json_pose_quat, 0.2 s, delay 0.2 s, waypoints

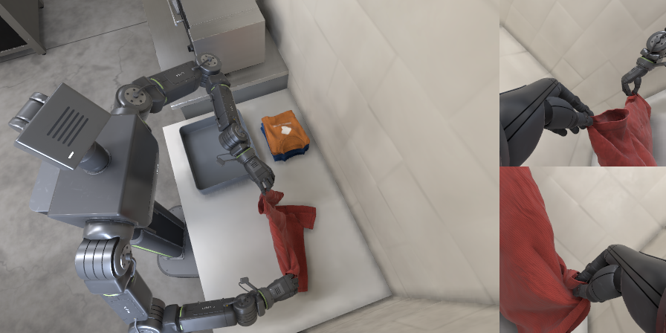R 533 -254 175, 49 24 -84, 75 37 54, 0, tips 11 34 105, 18 42 105, 1 41 106, -10 38 102, -23 40 92. L 449 9 346, 31 -41 -86, -52 69 -51, 0, tips 14 -38 105, 19 -45 106, 2 -39 106, -10 -38 102, -23 -40 91. Base. Camera 441 -277 1208, -4 40 -92, 100 -1 -5
{"right": {"position": [0.533, -0.254, 0.175], "rotation": [0.151, 0.507, 0.814, 0.240], "gripper": 0.000, "thumb": [0.011, 0.034, 0.105], "index": [0.018, 0.042, 0.105], "middle": [0.001, 0.041, 0.106], "ring": [-0.010, 0.038, 0.102], "little": [-0.023, 0.040, 0.092]}, "left": {"position": [0.449, 0.009, 0.346], "rotation": [0.083, -0.307, 0.915, -0.250], "gripper": 0.000, "thumb": [0.014, -0.038, 0.105], "index": [0.019, -0.045, 0.106], "middle": [0.002, -0.039, 0.106], "ring": [-0.010, -0.038, 0.102], "little": [-0.023, -0.040, 0.091]}, "base": [0.000, 0.000, 0.000]}

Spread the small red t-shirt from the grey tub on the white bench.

{"right": {"position": [0.498, -0.268, 0.155], "rotation": [0.142, 0.510, 0.818, 0.225], "thumb": [0.015, 0.059, 0.093], "index": [0.016, 0.027, 0.098], "middle": [0.004, 0.032, 0.102], "ring": [-0.010, 0.039, 0.102]}, "left": {"position": [0.409, 0.000, 0.316], "rotation": [0.084, -0.322, 0.911, -0.242], "thumb": [0.016, -0.064, 0.093], "index": [0.016, -0.028, 0.099], "middle": [0.004, -0.032, 0.102], "little": [-0.023, -0.041, 0.091]}}
